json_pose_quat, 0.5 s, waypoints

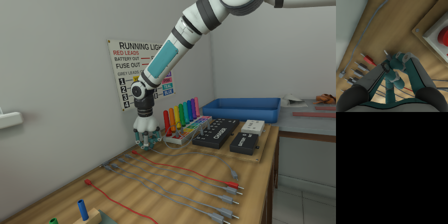R 775 51 20, 13 -4 -99, -95 28 -14, 19, tips 0 28 99, 12 -2 146, 11 -9 117, 0 -10 117, -11 -3 145. Base. Camera 308 489 319, 59 -77 -24, -80 -58 -13
{"arm": {"position": [0.775, 0.051, 0.020], "rotation": [0.041, -0.598, 0.798, -0.057], "gripper": 0.019, "thumb": [0.000, 0.028, 0.099], "index": [0.012, -0.002, 0.146], "middle": [0.011, -0.009, 0.117], "ring": [0.000, -0.010, 0.117], "little": [-0.011, -0.003, 0.145]}, "base": [0.000, 0.000, 0.000]}

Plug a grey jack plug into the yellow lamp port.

{"arm": {"position": [0.775, 0.051, 0.014], "rotation": [0.039, -0.599, 0.798, -0.058], "thumb": [0.000, 0.028, 0.100], "index": [0.001, -0.001, 0.140], "middle": [0.006, -0.009, 0.116], "ring": [0.009, -0.012, 0.105], "little": [-0.001, -0.002, 0.140]}}
